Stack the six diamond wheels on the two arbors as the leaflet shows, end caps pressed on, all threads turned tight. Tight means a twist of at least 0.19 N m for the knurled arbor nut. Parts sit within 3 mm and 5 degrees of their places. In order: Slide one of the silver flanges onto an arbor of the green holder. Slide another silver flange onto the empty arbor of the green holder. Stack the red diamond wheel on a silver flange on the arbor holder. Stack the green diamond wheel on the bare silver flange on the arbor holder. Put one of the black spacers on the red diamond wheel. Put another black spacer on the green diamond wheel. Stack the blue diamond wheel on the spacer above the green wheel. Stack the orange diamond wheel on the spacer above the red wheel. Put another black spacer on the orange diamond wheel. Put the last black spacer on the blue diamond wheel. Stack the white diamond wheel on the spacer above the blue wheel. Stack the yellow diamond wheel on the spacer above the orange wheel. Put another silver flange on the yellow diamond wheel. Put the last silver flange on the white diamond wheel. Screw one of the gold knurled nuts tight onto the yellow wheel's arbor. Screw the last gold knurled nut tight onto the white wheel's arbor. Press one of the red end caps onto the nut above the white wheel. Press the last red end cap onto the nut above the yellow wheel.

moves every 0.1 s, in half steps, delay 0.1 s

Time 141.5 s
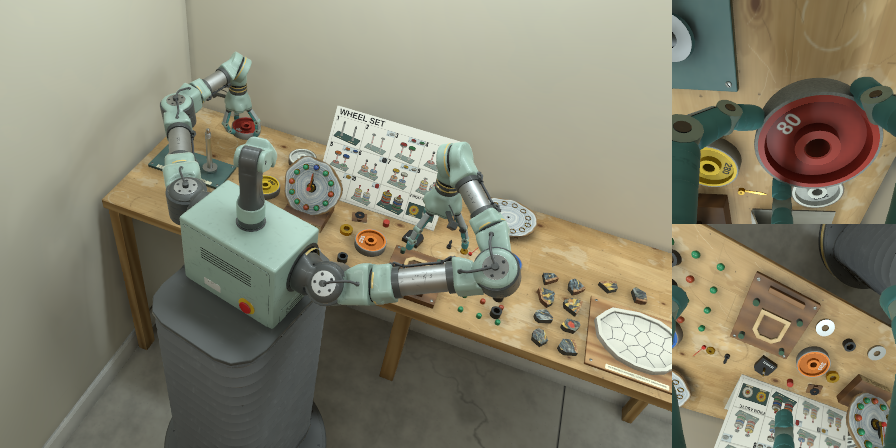C544 R589771530500600500408500539142t500418647i571541647m429541647e608734465 L445817686500600500474500597082t500561646i520487643m447467646e409763625

L461442488500452500500
L461442488500452500500
L461442488500452500500t500479499i494502498m519524498
L461442488500450500500
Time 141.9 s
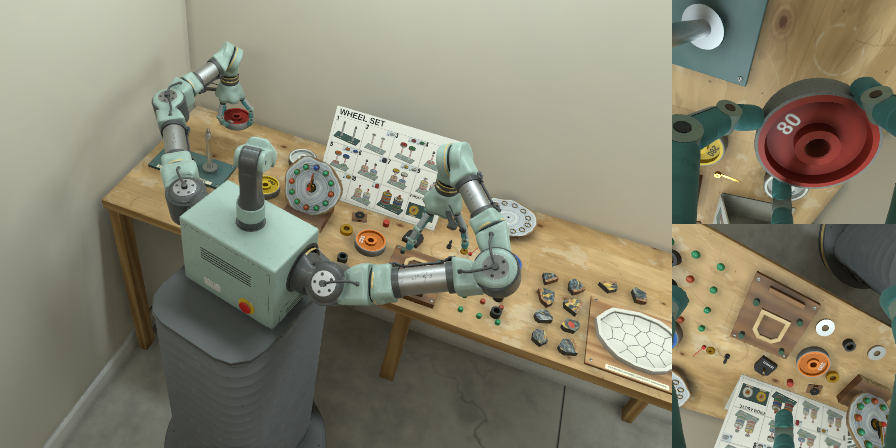C544 R589771530500600500408500539142t500418647i571541647m429541647e608734465 L438808685500600500448500585082t500561646i520487643m447467646e405759623

L461442488500450500500
L460444486500450500500
L458446487502452500500
L456450487502452500500
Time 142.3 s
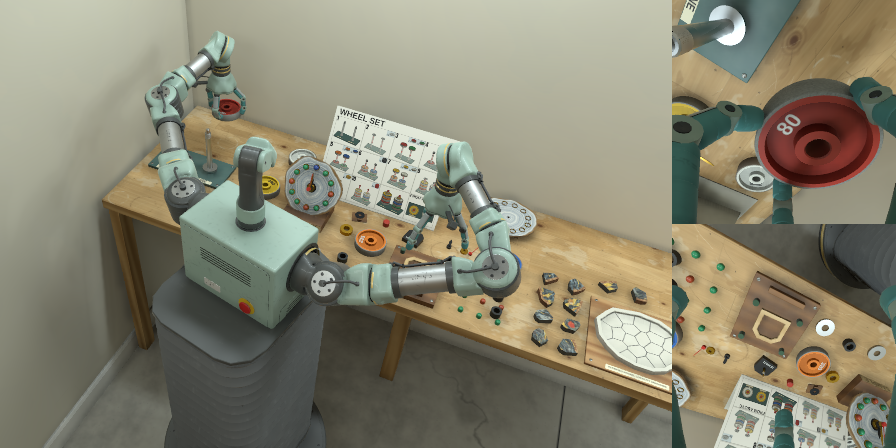C544 R589771530500600500408500539142t500418647i571541647m429541647e608734465 L432799683500600499426500568082t500561646i519486643m446467646e401755621

L454456487500452500500
L452462486500452500500
L448468485500450500500
L445474483500450500500i496503498
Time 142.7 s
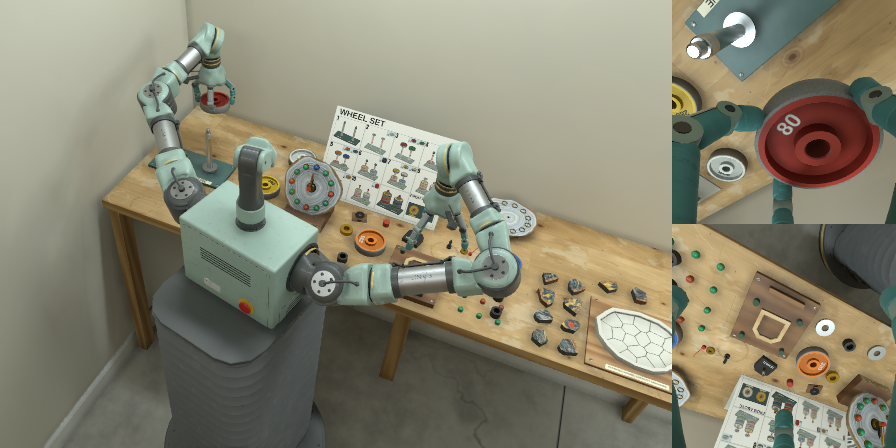C544 R589771530500600500408500539142t500418647i571541647m429541647e608734465 L424792681500600500411500545082t500560646i519486643m446467646e397752619

L443478484500452500500e472486484
L441484482500452500500e467488479
L439488483502452500500
L437492483500452502500
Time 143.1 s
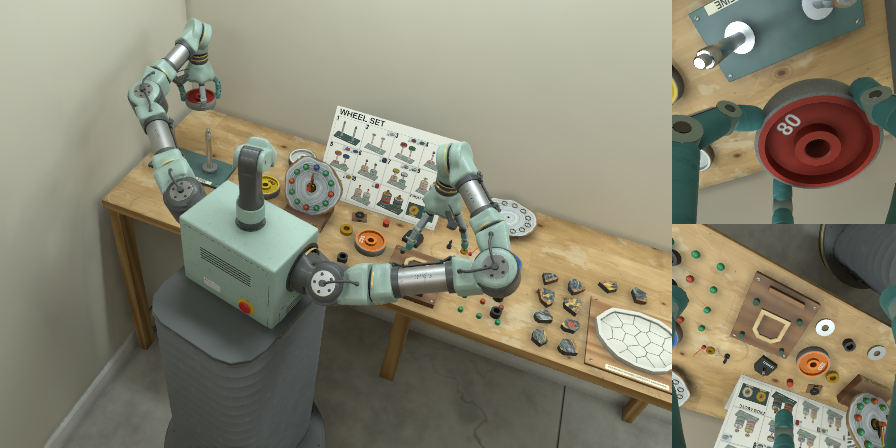C544 R589771530500600500408500539142t500418647i571541647m429541647e608734465 L415789679500600499402500519082t500561646i519486643m446467646e391750616

L441494482500454502500
L448494485500460502500
L459496489500470500500
L473496489500480500500t499479499i497502499e490496492
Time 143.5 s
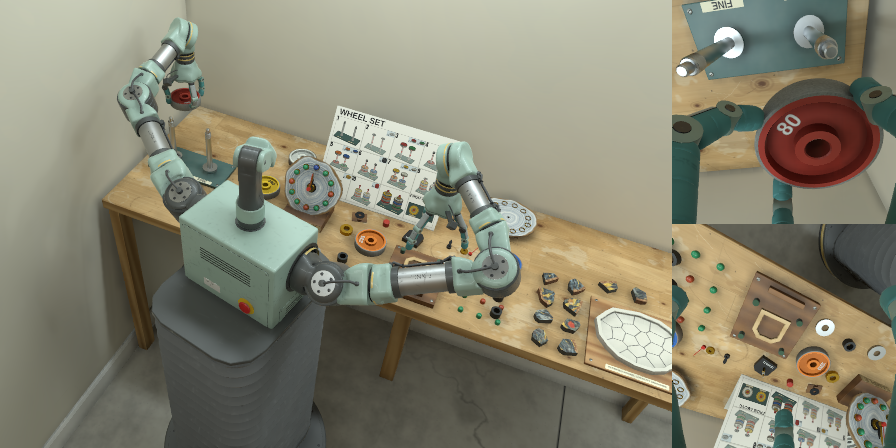C544 R589771530500600500408500539142t500418647i571541647m429541647e608734465 L405789677500600500400500492082t500561646i519486643m446467646e385751613

L484496493500488500500
L492494493
hold
L499494496502498502500
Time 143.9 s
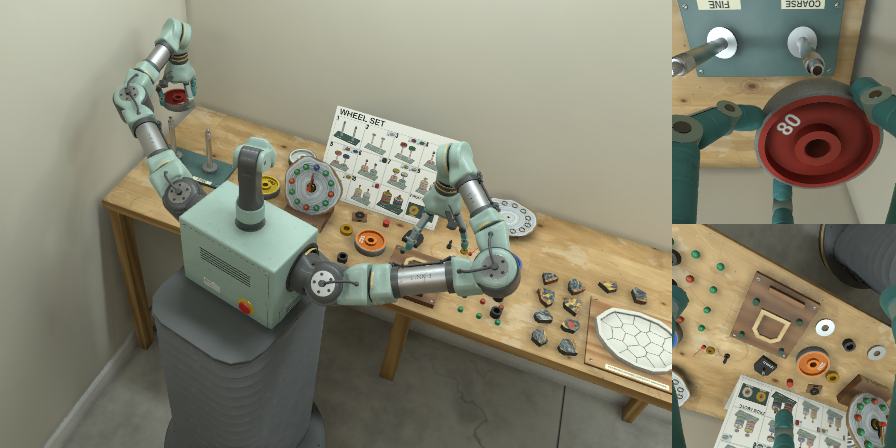C544 R589771530500600500408500539142t500418647i571541647m429541647e608734465 L402789676500600499401500483082t500560646i519486643m446467646e383750611

hold
hold
hold
L494502481
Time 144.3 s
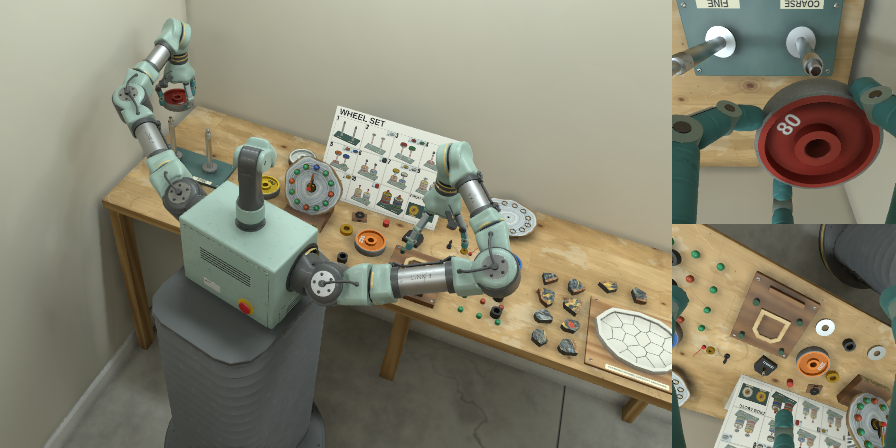C544 R589771530500600500408500539142t500418647i571541647m429541647e608734465 L401789676500600500402500482082t500560646i519486643m446467646e383750611

L488508464
L480514447
L477518442
L479524449
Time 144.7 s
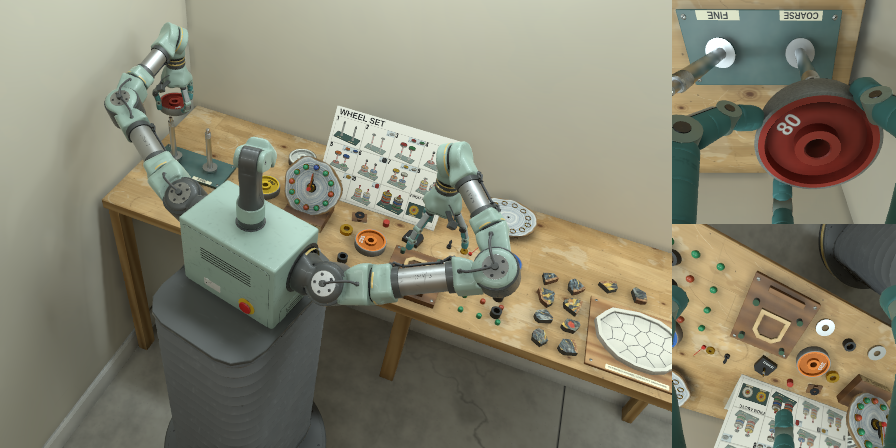C544 R589771530500600500408500539142t500418647i571541647m429541647e608734465 L399791671499600500402500482082t500560646i519486643m446467646e378752608

L486530462
L493532477
L497532488
L501526494
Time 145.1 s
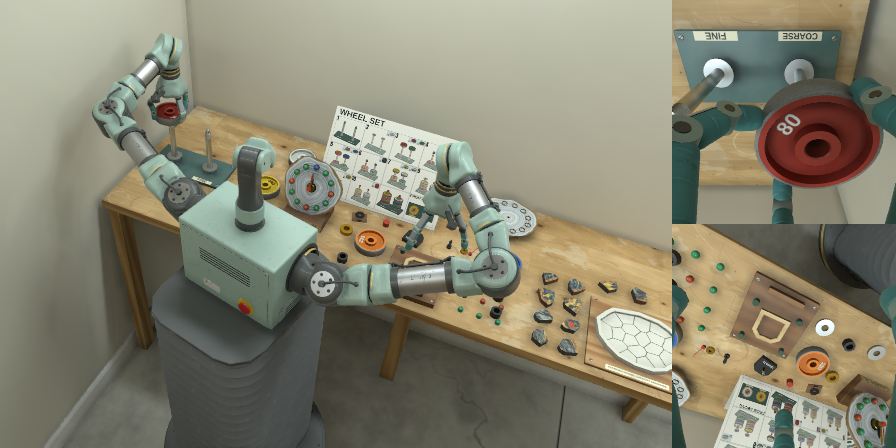C544 R589771530500600500408500539142t500418647i571541647m429541647e608734465 L397796666500600500402500482082t500560646i519486643m446467646e371757603

L501522496
hold
hold
hold
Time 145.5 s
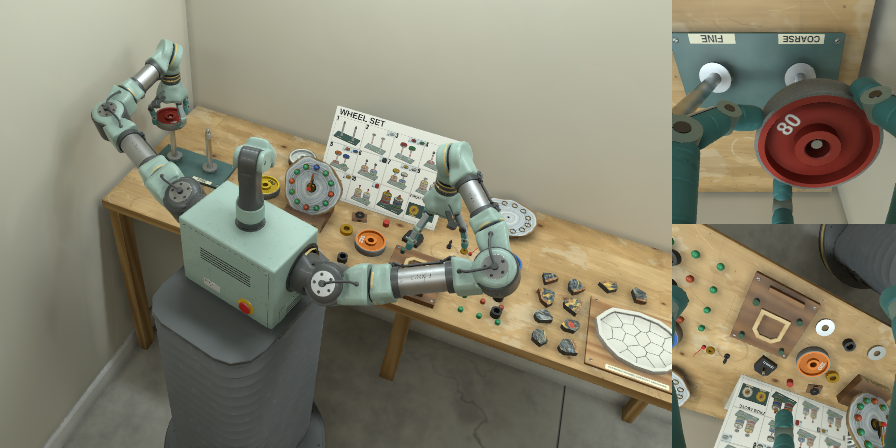C544 R589771530500600500408500539142t500418647i571541647m429541647e608734465 L397801666500600500402500482082t500560646i519486643m446467646e370759603

hold
L501510496505500503500
L501524496510500506500
L501540496515500511500
L501546494517500515500
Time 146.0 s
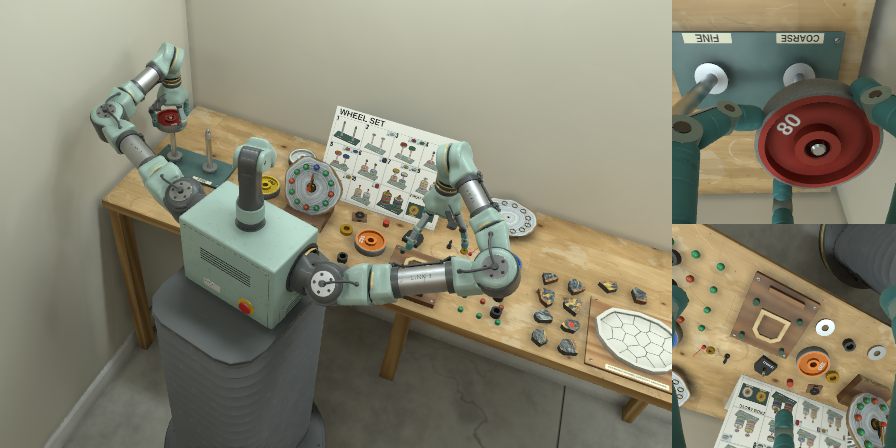C544 R589771530500600500408500539142t500418647i571541647m429541647e608734465 L397803665498600503402498482082t500560646i519486643m446467646e369760602

L503552493518500517500
L503556493517500515500
L503556495518500515500
L503556495519500514500
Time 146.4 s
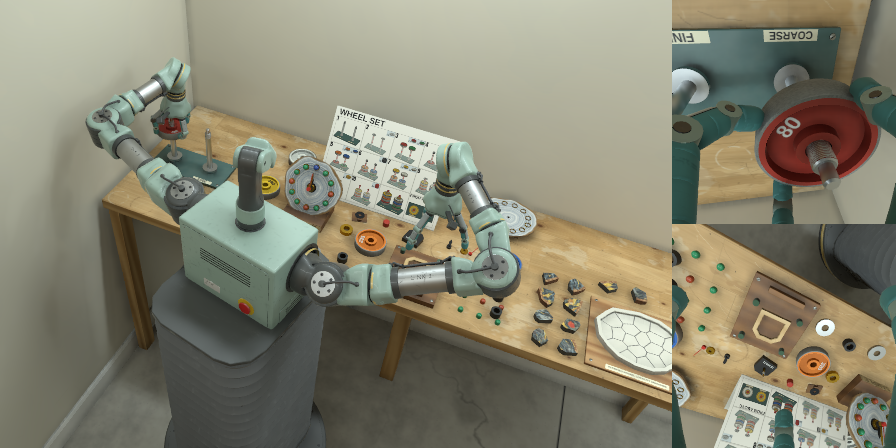C544 R589771530500600500408500539142t500418647i571541647m429541647e608734465 L397812665489599512402492482082t500560646i519486643m446467646e366763599

L501558496520500516500
L501560496517500515500
L501566496
L499570496
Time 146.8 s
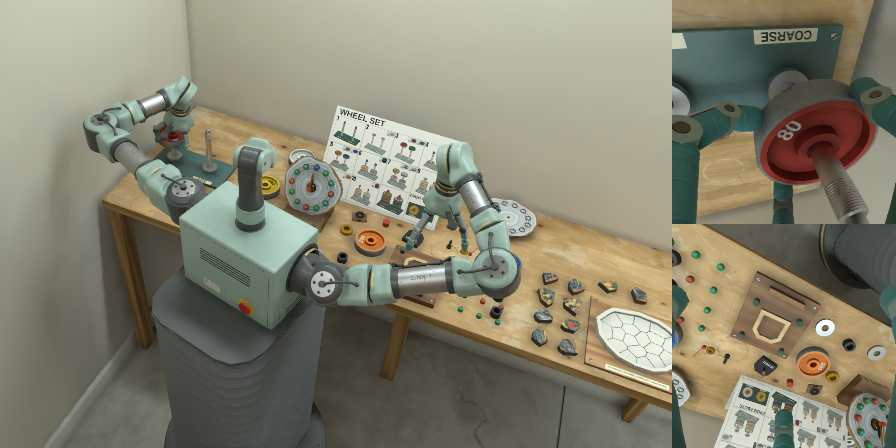C544 R589771529500600500408500539142t500418647i571541647m429541647e608734465 L397822665481596522403486481083t500560646i519486643m445468646e364766597

L499572496
L499568496498500498500
L500554498t499480500i496503499m522522499
L500538498t499485500i497502499m517517500
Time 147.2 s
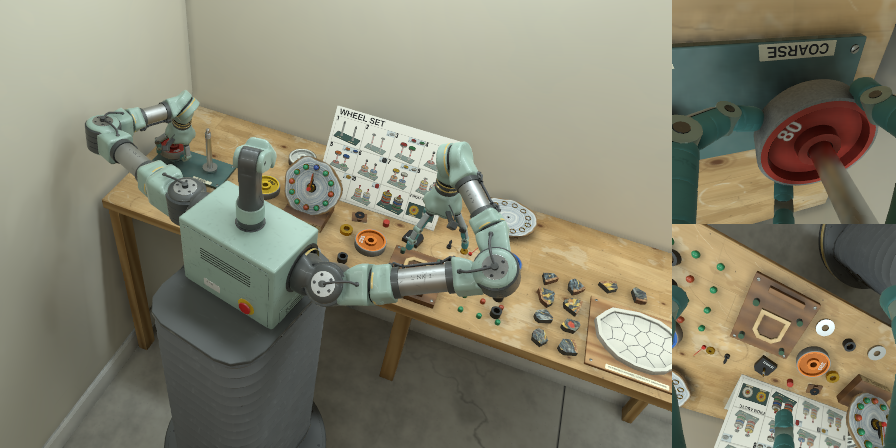C544 R589771530500600500408500539142t500418647i571541647m429541647e608734466 L397833665481596522403485481083t500560646i519486643m445468646e364768597

L500522498t500495501i499501500m506506501
Lt500501500i501500500m499500500
Lt500502500i502499500m498499500
L500496498t500503500i503498500m497499500
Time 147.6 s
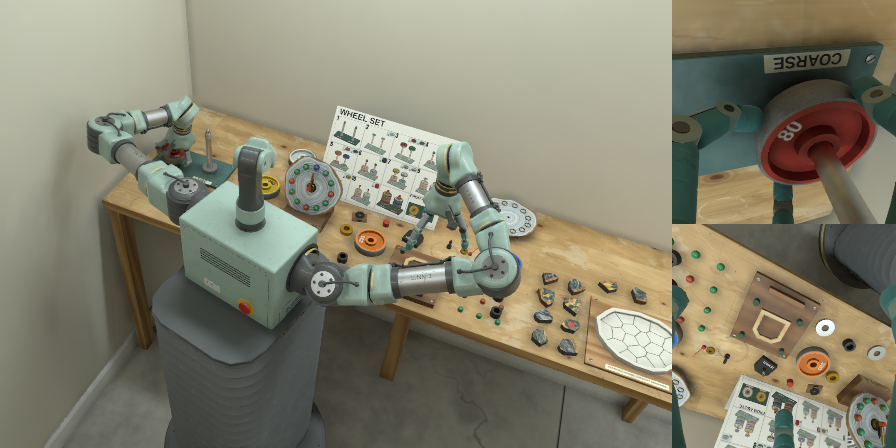C544 R589771530500600500408500539142t500418647i571541647m429541647e608734465 L397837665481596522403485481086t500562646i520486643m444466646e365769598

Lt500504500i504498500m497499500
Lt500510499i521489503m490495500
Lt500511500i533483504m489494501
Lt500506500i534483503m493497500
